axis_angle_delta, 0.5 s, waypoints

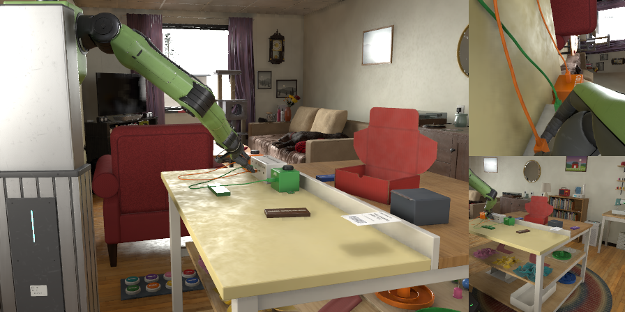R 394 -628 48, 17 -70 -69, 97 25 -2, 6, tips 15 31 124, 16 59 126, 7 45 63, -10 43 56. Base. Camera -1291 -525 387, 99 -2 -17, -2 -100 -1

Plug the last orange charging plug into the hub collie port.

position: 0.2 -1.2 -0.2; rotation: -0.50 -0.30 0.81 3.2; gripper: 0.0; thumb: 0.1 1.5 -0.5; index: 0.3 -1.6 -0.6; middle: 0.0 0.0 0.0; ring: 0.0 0.0 0.0
base: 0.0 0.0 -0.1
